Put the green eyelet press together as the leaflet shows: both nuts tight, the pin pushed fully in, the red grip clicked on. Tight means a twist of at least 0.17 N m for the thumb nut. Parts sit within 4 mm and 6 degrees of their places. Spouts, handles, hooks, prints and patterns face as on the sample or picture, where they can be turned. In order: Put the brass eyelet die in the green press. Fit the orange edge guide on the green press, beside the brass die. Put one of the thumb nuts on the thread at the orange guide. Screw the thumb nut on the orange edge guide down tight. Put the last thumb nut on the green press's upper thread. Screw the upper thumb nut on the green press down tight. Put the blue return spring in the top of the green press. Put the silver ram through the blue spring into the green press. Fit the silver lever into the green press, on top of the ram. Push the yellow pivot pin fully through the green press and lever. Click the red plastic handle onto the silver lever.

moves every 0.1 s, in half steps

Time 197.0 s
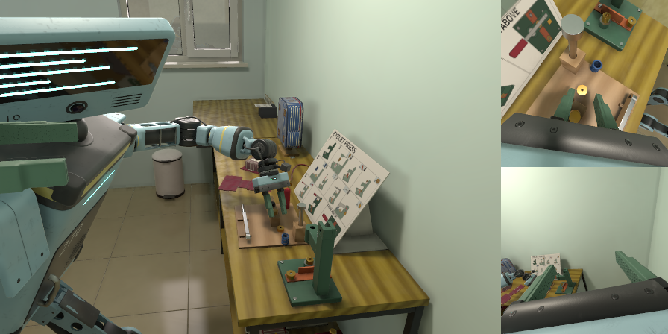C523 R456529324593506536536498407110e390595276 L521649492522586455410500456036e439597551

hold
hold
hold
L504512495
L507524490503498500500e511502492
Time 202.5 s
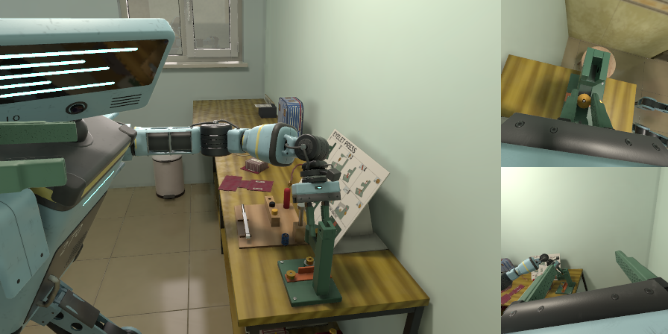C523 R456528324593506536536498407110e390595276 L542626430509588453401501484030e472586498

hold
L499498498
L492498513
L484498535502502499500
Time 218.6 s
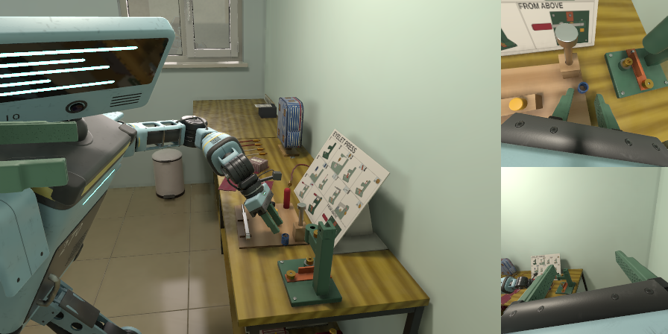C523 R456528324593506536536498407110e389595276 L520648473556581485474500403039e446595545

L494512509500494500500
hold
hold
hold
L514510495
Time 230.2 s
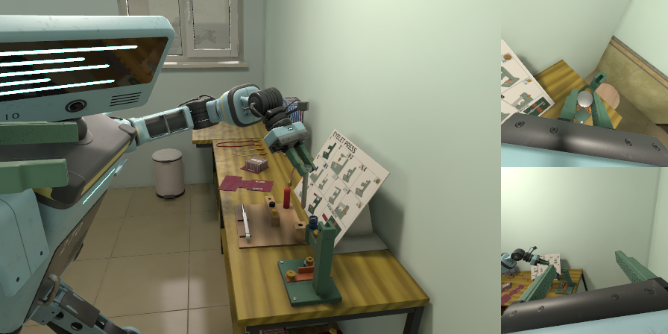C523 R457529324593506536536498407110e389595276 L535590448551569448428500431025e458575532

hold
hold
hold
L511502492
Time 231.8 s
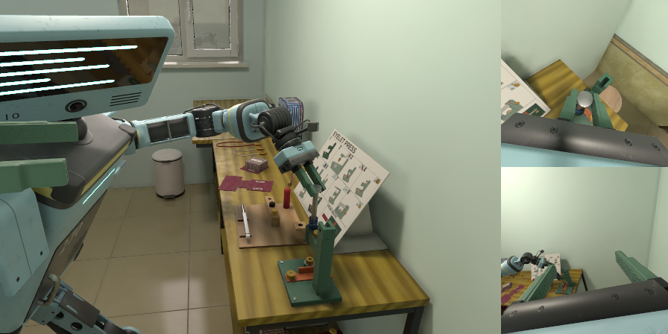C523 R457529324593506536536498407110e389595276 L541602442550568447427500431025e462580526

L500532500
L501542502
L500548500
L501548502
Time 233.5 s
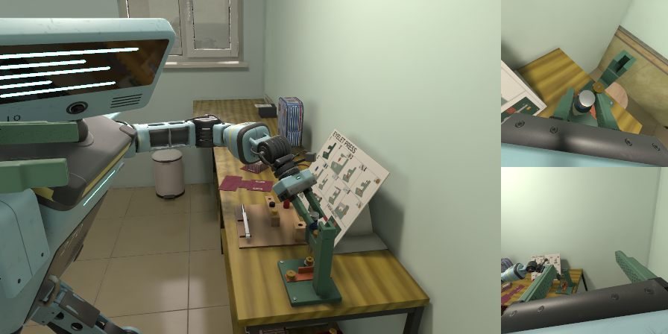C523 R457529324593506536536498407110e390595276 L541622442551569448427501431038e461589528

hold
hold
L498480501
L493462508500498500500
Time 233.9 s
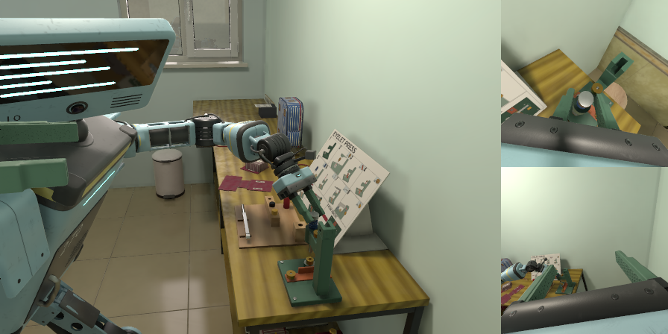C523 R457529324593506536536498407110e390595276 L541620442551569448427501431038e461588528

L484460525502480503500
L476474541504460509500
L470490553507446512500
L465508559508438514500
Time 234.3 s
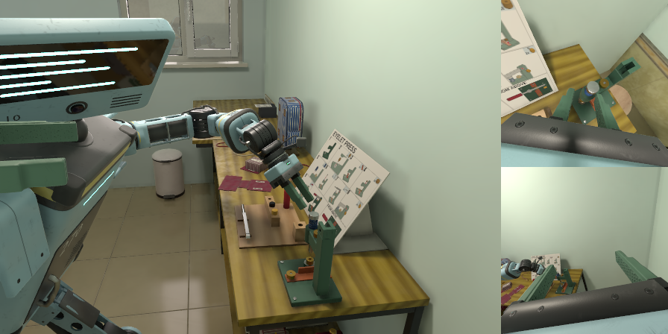C523 R456528324593506536536498407110e390595276 L535614451560573467453499412038e458582532

L464520562507434515500
L463524561504434515500
L460528560502432516500e498488501
L459532561499432516500
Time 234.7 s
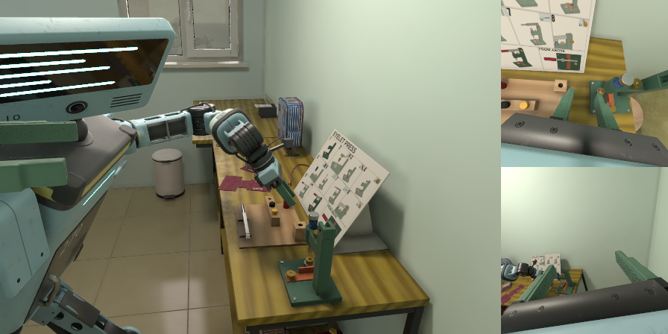C523 R456528324593506536536498407110e390595276 L527619465560580499501498400038e457580533

L458536560498434517500
L456542558495434516500
L455542557494434515500
L454542555494432515500
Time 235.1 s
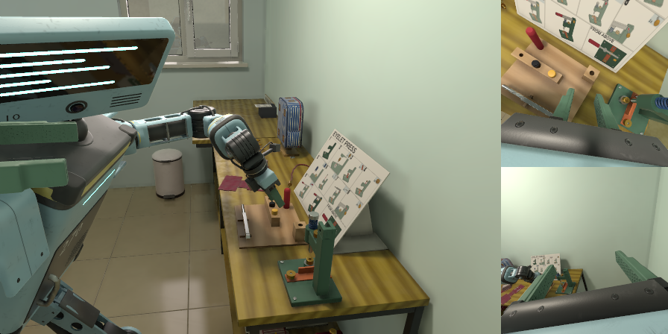C523 R457529324593506536536498407110e389595276 L518628478545586522549496413038e457583534

L456538554494432515500
L454538552492434513500e491514512
L454536552490434513500
L453534551488434511500
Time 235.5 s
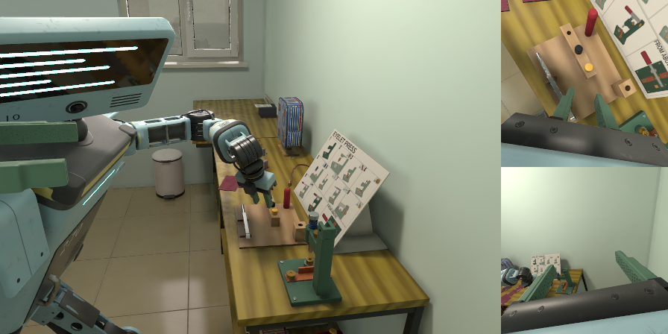C523 R456529324593506536536498407110e390595276 L508636489523592532585497448038e455586537

L455534550489434508500
L455534550489434508500
L458530544488438507500
L465524537490446503500
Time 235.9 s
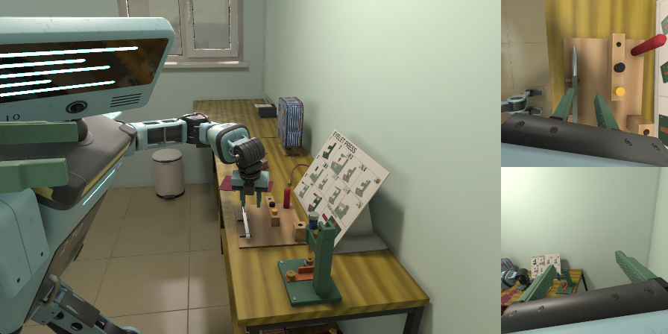C523 R456528324593506536536498407110e390595276 L499643498505595530599499488038e449591543

L473518528492460503500
L482510516494474502500
L492504509
L497502502500496500500
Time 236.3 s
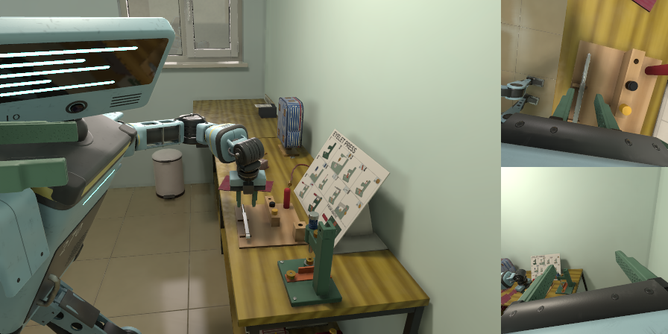C523 R456528324593506536536498407110e389595276 L495645503498597526599500510038e445593547

hold
hold
L500500500500500500489
hold
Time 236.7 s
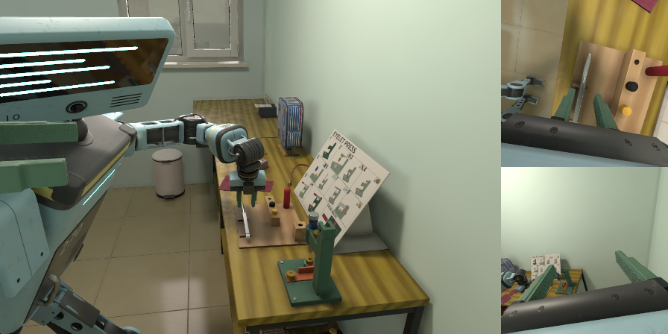C523 R456529324593506536536498407110e390595276 L495645503497597526599500511035e445593547

hold
hold
L500502500
L497512502
L494524505
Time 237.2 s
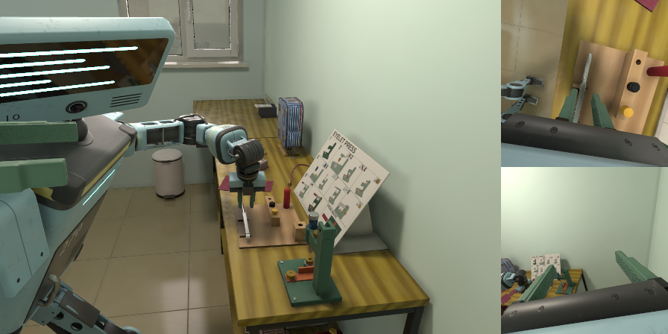C523 R456529324593506536536498407110e389595276 L495646503497597526599500511027e445593547

L493530508500498497500e492504506
L496532508
L499530508
L499530508
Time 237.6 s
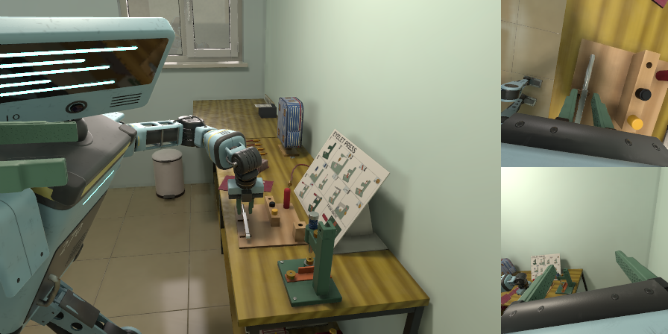C523 R456528324593506536536498407110e389595276 L494654505498597526599499512027e443595548

L499526508
L499522506
L500512503
hold
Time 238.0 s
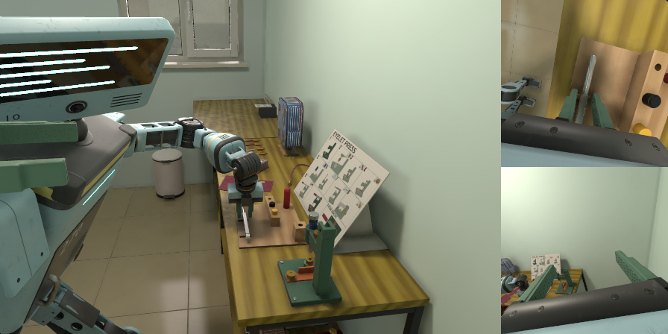C523 R456529324593506536536498407110e389595276 L494658506498597526599499512027e442597548

L500500500
hold
L500500500500500500473
hold
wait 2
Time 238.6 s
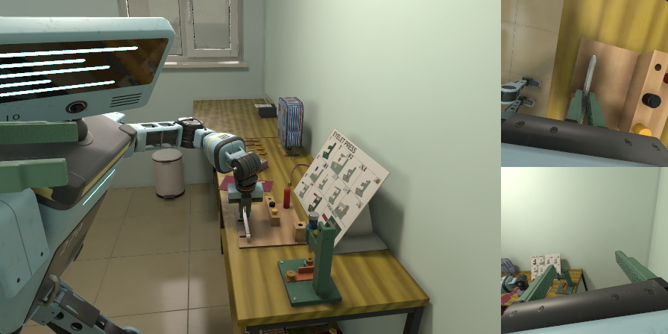C523 R456529324593506536536498407110e389595276 L494658506498597526599499512011e442597548

L500496500
L502480499500502500500
L505462496500508500500
L515450483500526500500
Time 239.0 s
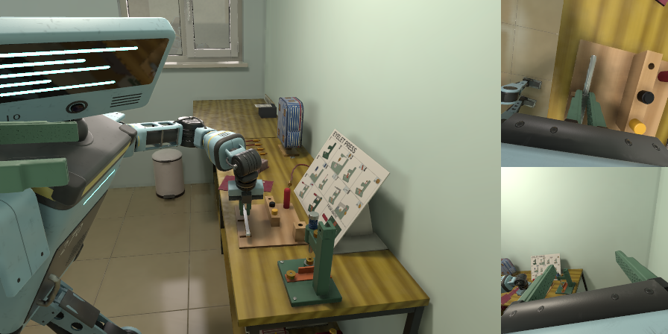C523 R457528324593506536536498407110e389595276 L494654506499596526600499509011e442595548

L527448469498546501500
L534450459497560500500
L537454457497566500500e522474483
L539456455499568498500e521472484
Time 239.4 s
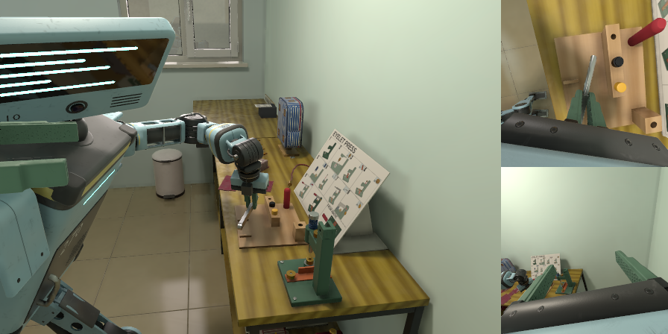C523 R457529324593506536536498407110e390595276 L500645499508597525597499474011e447591545

L539454455499568498500
L537454457497568500500
L536452455497568500500
L538452454497568500500
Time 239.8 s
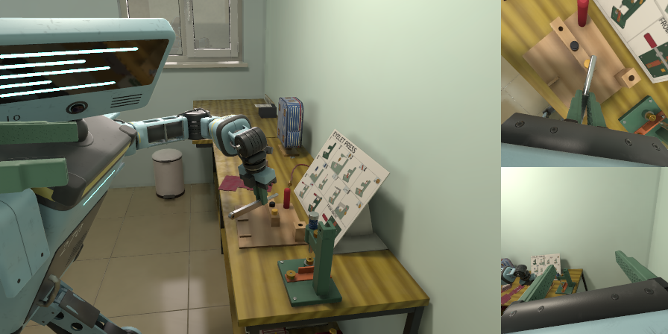C523 R457528324593506536536498407110e390595276 L509633488520597516566499425011e451586541

L536450455499568498500
L535450453499568498500
L535448453500568500500e519476475
L535448453498568501500e521474471
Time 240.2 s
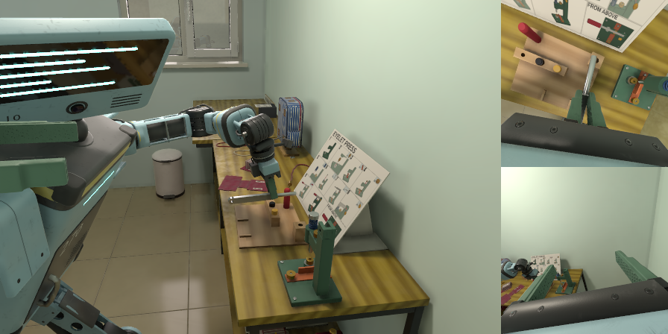C523 R456528324593506536536498407110e390595276 L517623478526597505521499402011e456582536

L534452452497568500500e521476469
L532458453499568498500
L533462455499568498500
L532470456499568498500
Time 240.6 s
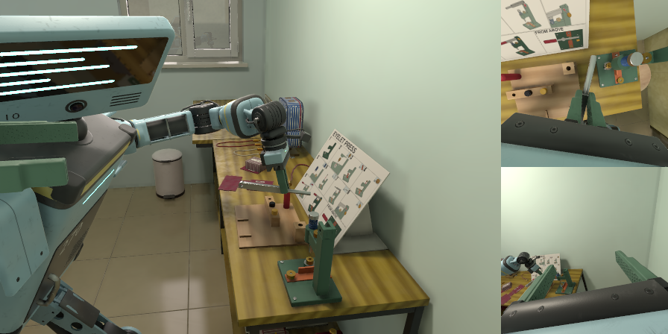C523 R456529324593506536536498407110e389595276 L524613468524597491470499405011e460578529

L530476454499568498500
L530484454499568498500
L530490454499568498500
L530498454499568498500
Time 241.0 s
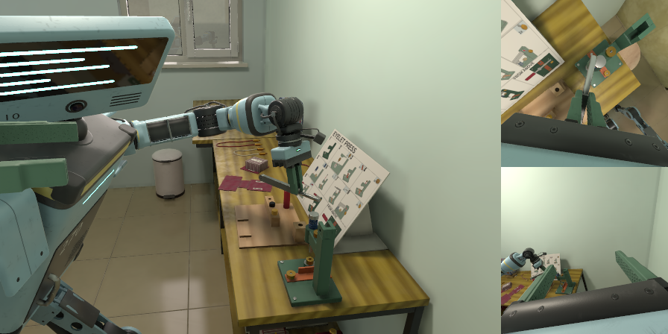C523 R457529324593506536536498407110e389595276 L531610458517596480427499432011e466578518

L529504455499568498500
L527510459500564497500
L523512465500556497500
L518512474500542500500
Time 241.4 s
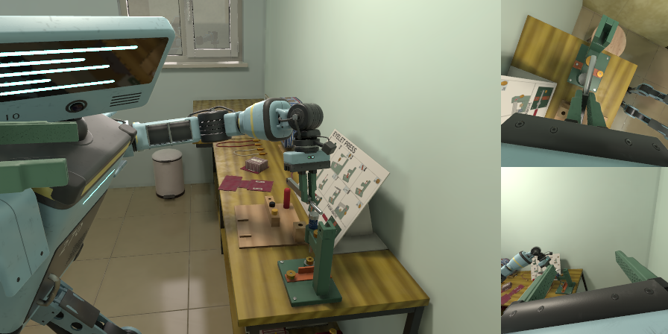C523 R457529324593506536536498407110e389595276 L537612449507596475404500473011e470578504

L512508483500528500500
L506504491502514499500
hold
hold
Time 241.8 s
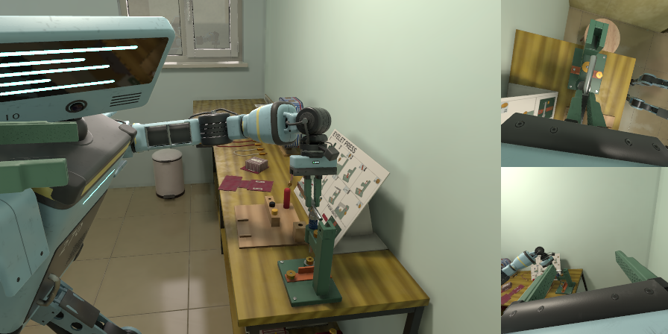C523 R457529324593506536536498407110e389595276 L539614446503597474401500486011e471578498

L500498503
hold
hold
L500496500501488502500
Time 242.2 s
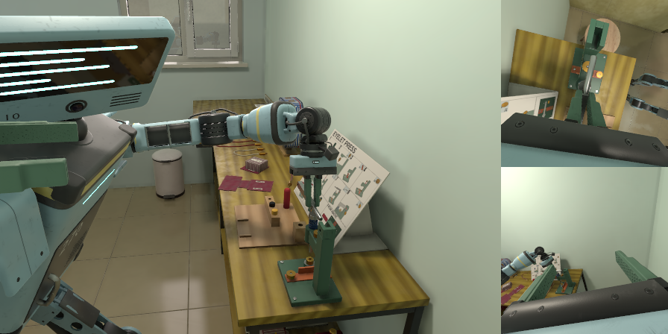C523 R457529324593506536536498407110e389595276 L539614447503597474401500486011e471578498

L500492500501474502500
L501488502500460503500
L501486504500448503500
L501486504500438503500
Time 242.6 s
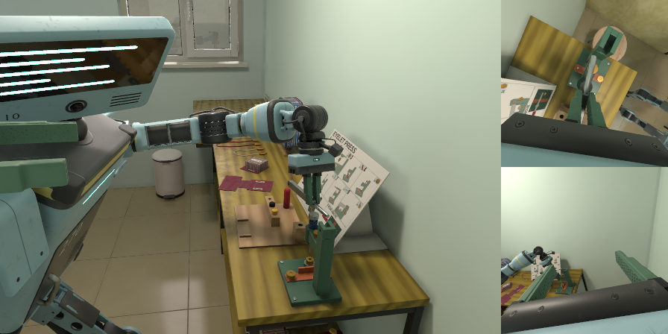C523 R457529324593506536536498407110e389595276 L539612447509596475409498458011e471577501

L502486503498434504500
L502486503498434504500
L501488504498434504500
L501488504498434504500
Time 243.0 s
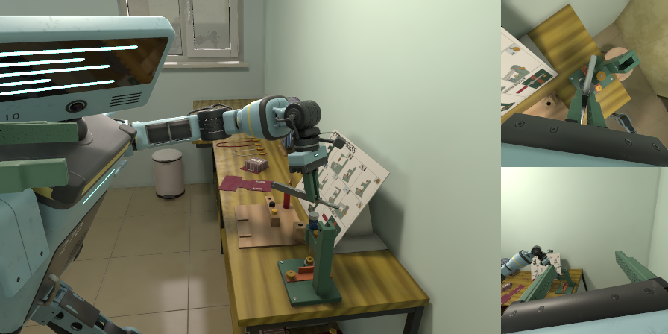C523 R457529324593506536536498407110e389595276 L540609447518596479435496424011e470576505

L501488504498434504500
L501488504498432504500
L499490506497432502500
L499490506496434501500
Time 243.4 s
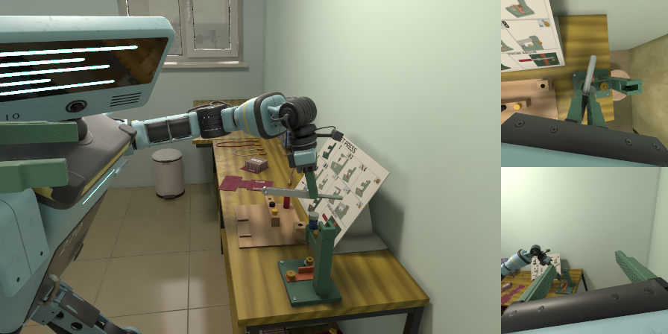C523 R457529324593506536536498407110e389595276 L540607448525596488481492402011e470573505

L499492506497434502500
L499492506497432502500
L499494506497432500500
L499494506497434500500
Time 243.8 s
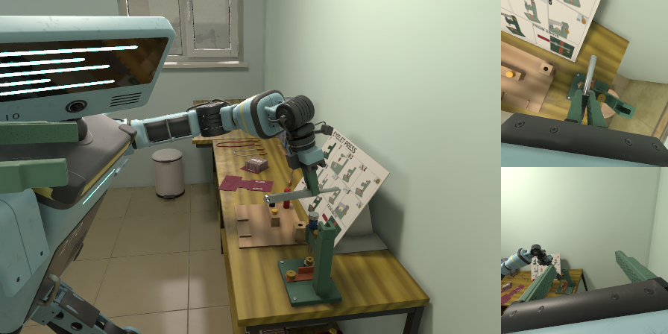C523 R457529324593506536536498407110e389595276 L540605450530595500537488408011e470571503

L498496504497434500500
L498498507497432500500
L496498505497432500500
L496498505497434500500
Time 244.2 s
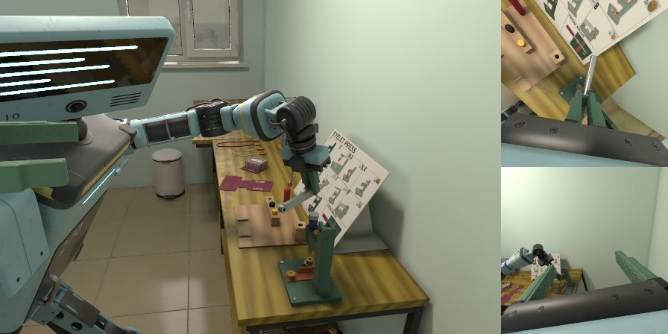C523 R457529324593506536536498407110e389595276 L540605451528595512577485438011e470570498

L496500505498434497500
L496504505498432497500
L496504505498434497500
L495506504499440498500
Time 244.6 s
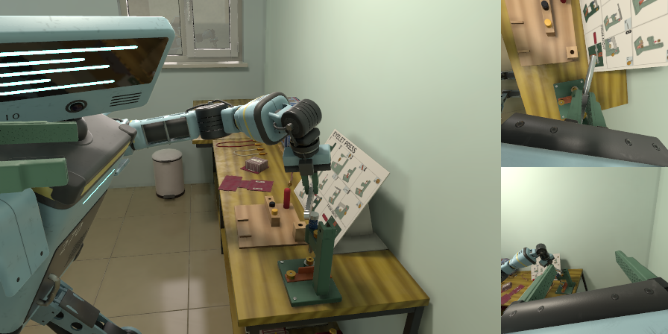C523 R457529324593506536536498407110e389595276 L539606452523595522596482477011e471570492

L497506502499446498500
L498504501499460498500
L498500501500474497500
L498500501499486498500
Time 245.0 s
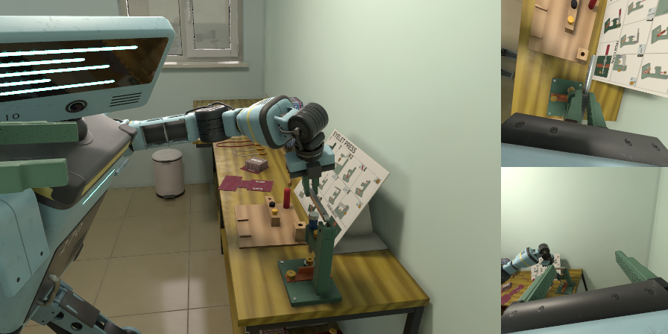C523 R457529324593506536536498407110e389595276 L538607453516595528597479514011e472570486

hold
hold
hold
L499502498502500496500
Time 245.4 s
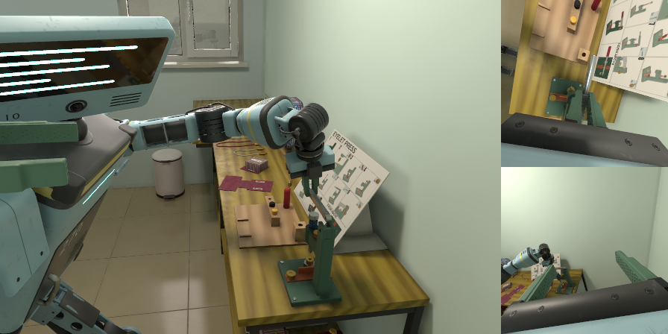C523 R457529324593506536536498407110e389595276 L538607453515595528597479516011e472570486

L499508498504502495500
L499510498502502496500
L497508500
L494504499
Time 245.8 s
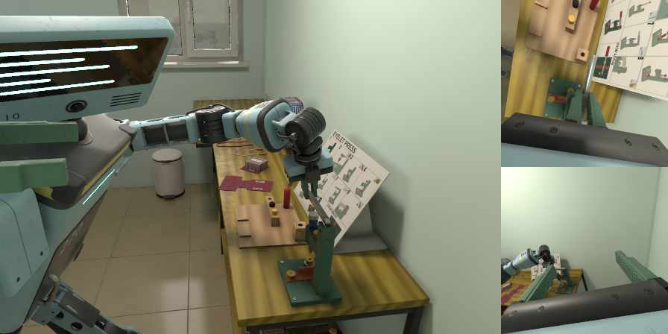C523 R457529324593506536536498407110e389595276 L538609453519594530596476515011e472571488

L493502498500500503500
L496502498500500507500
L499502498498502514500
L500502497496502518500
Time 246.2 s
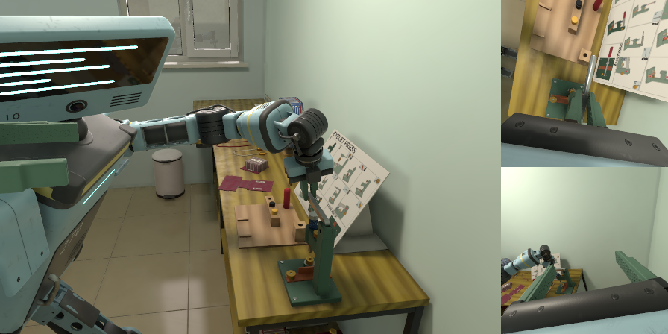C523 R457529324593506536536498407110e389595276 L538610453513595529597482516011e472572486

L500502497496502521500
L500500497497502520500
L500502497497500515500
L499510498497500510500
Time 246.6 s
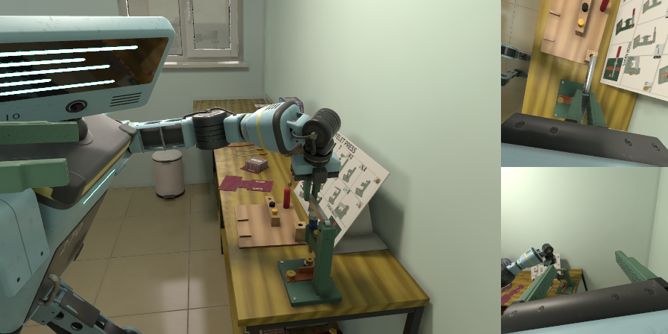C523 R457529324593506536536498407110e389595276 L538611453499596527599496516011e471571474

L500516500
L502518499
L505514496
L502508493
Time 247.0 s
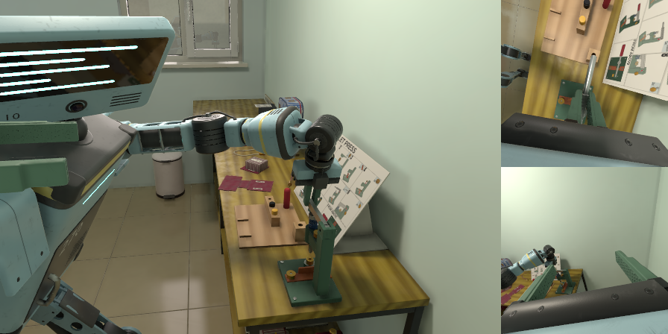C523 R457528324593506536536498407110e389595276 L538614453498596527599498516011e471573472

L501506492
hold
L501502492
hold
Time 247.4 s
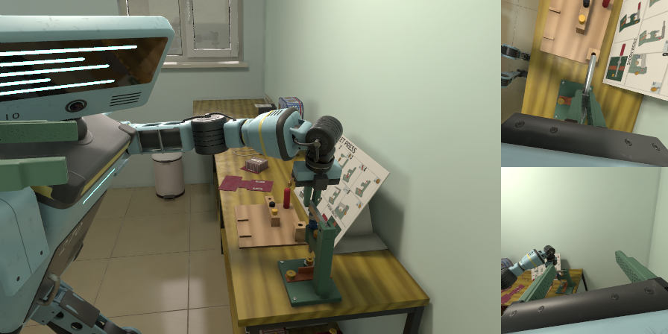C523 R456528324593506536536498407110e389595276 L538615453498596527599498515011e471573471

hold
L501502494502500499513
L499500498
L498498501
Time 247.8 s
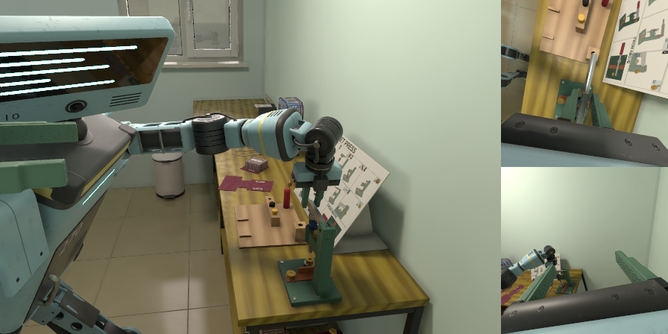C523 R457529324593506536536498407110e389595276 L538615452499596528599497515024e471573472

hold
hold
hold
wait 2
L498484511498500501511
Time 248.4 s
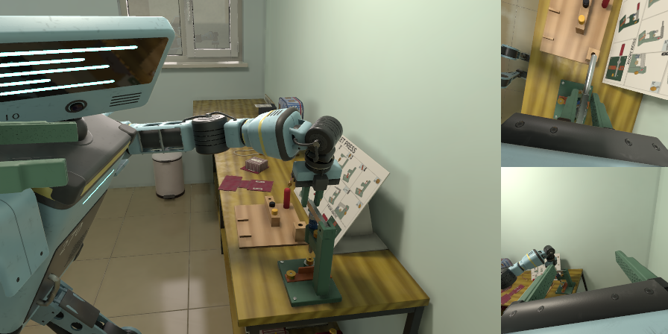C523 R456529324593506536536498407110e389595276 L538615452498596528599497515024e471573472

L498466524500504500500
L500458543504516499500
L501464554509532498500
L506476561512550496500
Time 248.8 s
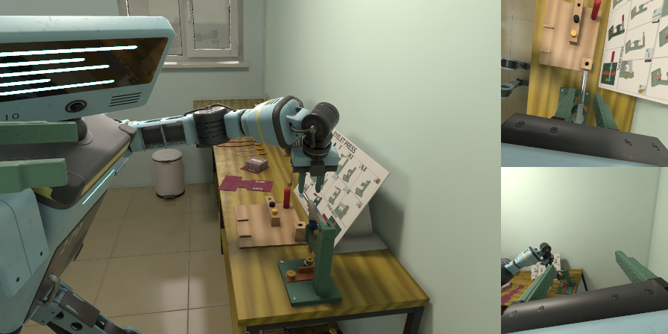C523 R456529324593506536536498407110e389595276 L538607461502595531600497503035e471569482

L510490560515562496500
L509502558516566495500
L505508556514566492500e482496602
L500516556513566490500
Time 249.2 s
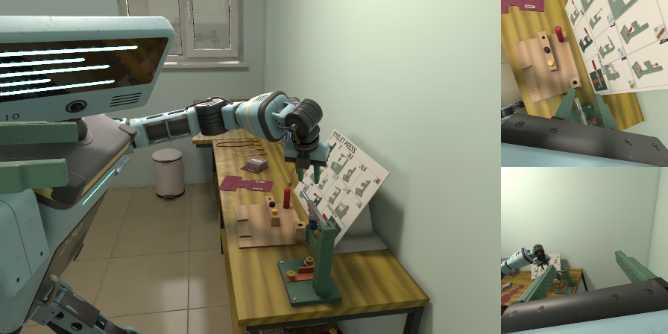C523 R457529324593506536536498407110e389595276 L540607473523591536589496455035e469569503

L494524555512566489500
L489534551509566486500
L485542547508566484500
L481544545507566482500
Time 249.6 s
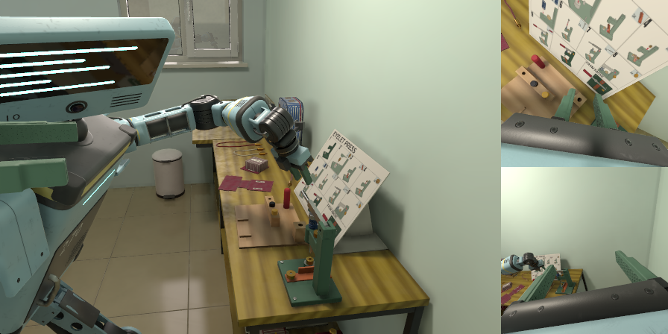C523 R456528324593506536536498407110e389595276 L538614485547584526556494417035e460573528

L477546543507566482500
L474546542507566482500
L470546540504566482500e411530588
L465544539501566482500e404526578
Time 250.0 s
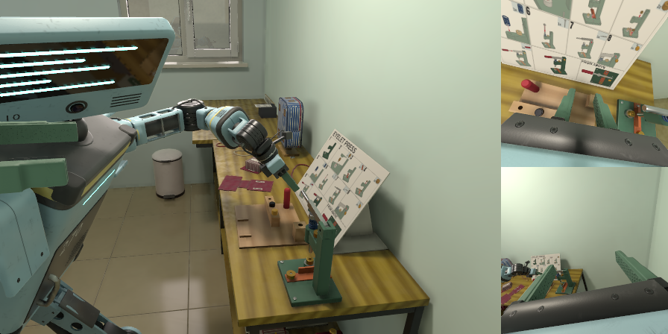C523 R457529324593506536536498407110e390595276 L532624494565576501508495400035e443581549

L459544536501564482500
L461540532499558483500
L461540527498552487500
L464530522498548487500
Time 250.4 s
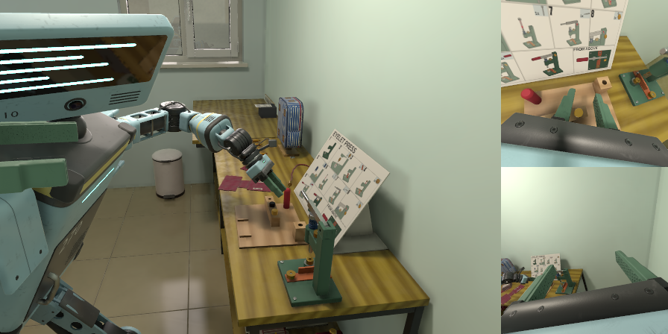C523 R456529324593506536536498407110e389595276 L523633501567569471464496407035e424585561

L467526520496540488500
L471524517497534490500
L472522516498532491500
L472518513497530492500
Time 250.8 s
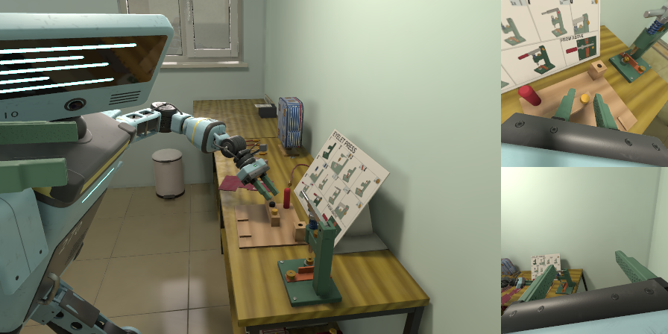C523 R456529324593506536536498407110e389595276 L516639505562563453440498420035e415587564

L476516511497526492500
L483512508498518494500
hold
hold
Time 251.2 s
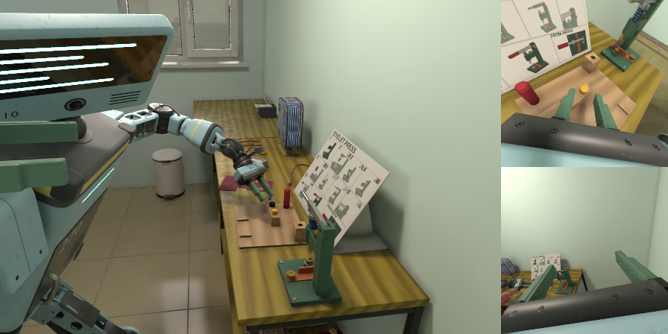C523 R456528324593506536536498407110e389595276 L513642507557560444430500428035e411588565

hold
L509512488502500499500
L517524479
L522530476502500499500
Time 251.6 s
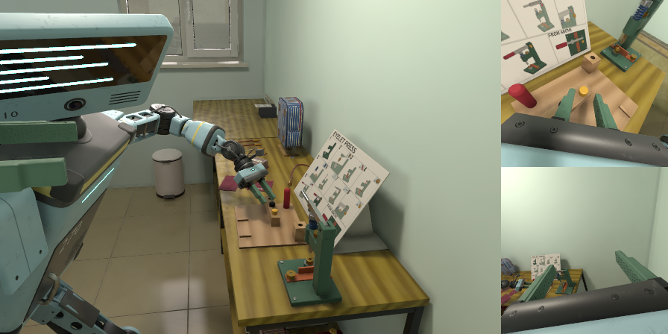C523 R456528324593506536536498407110e389595276 L515644505557560444430500428035e414589564

L521528479
L520524480
L518518481
L512510489
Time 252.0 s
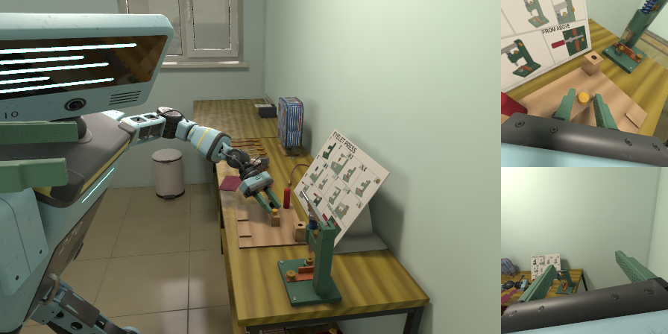C523 R456528324593506536536498407110e389595276 L519649500558560445430501428035e421592562

L503504498
hold
hold
L500500500500500500465
hold
